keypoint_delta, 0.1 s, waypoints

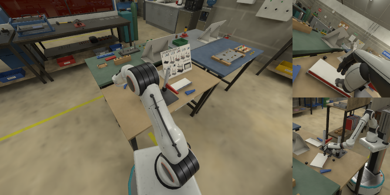R -78 657 772, 24 91 33, 53 -41 74, 22, tips 22 45 176, 33 88 178, 9 88 178, -14 57 94, -30 56 85. Base. Head -11 49. Camera 756, 0 76 65, 100 0 0

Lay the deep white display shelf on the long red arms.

R500501500498501497502497504t500499500i500500500m500500500r500500500l500500500 B500500500 E501500
